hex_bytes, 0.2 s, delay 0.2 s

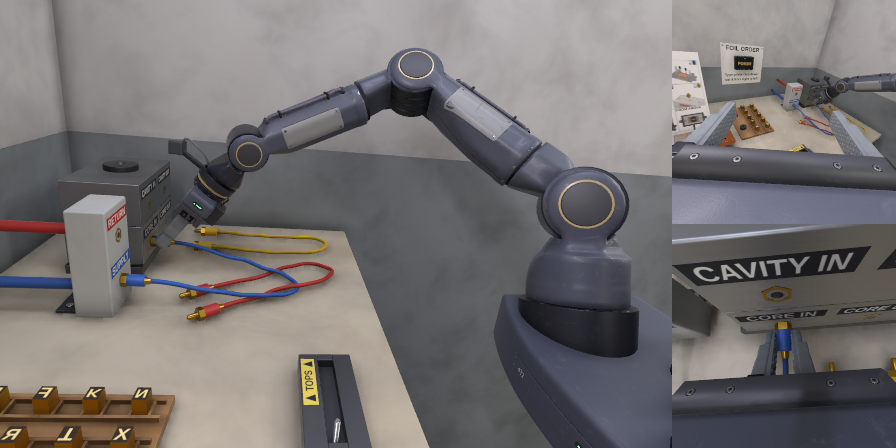R -279 302 700, -62 78 -7, -13 -1 99, 16. L 175 24 176, -87 7 49, 48 -9 87, 110. Base. Camera 348, 3 33 94, 100 -10 0

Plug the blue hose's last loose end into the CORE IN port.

800800800800800800AC88018027FB800800800000800800800
